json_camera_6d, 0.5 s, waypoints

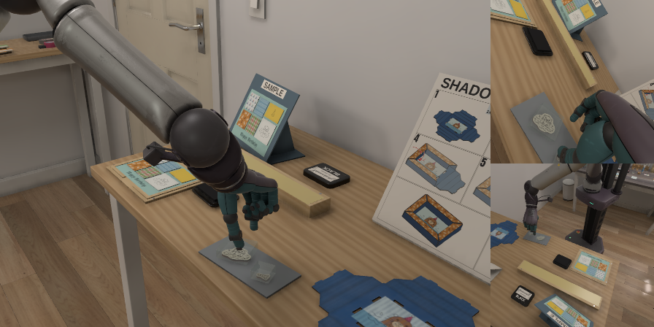R 2 111 854, 13 92 38, 42 -39 82, 26, tips 15 18 124, 15 75 125, 7 44 74, -9 40 66, -21 39 60. Base. Camera 533, -2 -90 -43
{"arm": {"position": [0.002, 0.111, 0.854], "rotation": [-0.899, -0.052, 0.435, 0.419, -0.393, 0.818], "gripper": 0.026, "thumb": [0.015, 0.018, 0.124], "index": [0.015, 0.075, 0.125], "middle": [0.007, 0.044, 0.074], "ring": [-0.009, 0.040, 0.066], "little": [-0.021, 0.039, 0.060]}, "base": [0.000, 0.000, 0.000]}

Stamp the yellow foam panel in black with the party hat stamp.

{"arm": {"position": [0.033, 0.128, 0.823], "rotation": [-0.787, -0.603, 0.127, 0.432, -0.394, 0.811], "gripper": 0.027, "thumb": [0.015, 0.017, 0.125], "index": [0.015, 0.076, 0.124], "middle": [0.007, 0.044, 0.075], "ring": [-0.009, 0.040, 0.066], "little": [-0.021, 0.039, 0.060]}, "base": [0.000, 0.000, 0.000]}
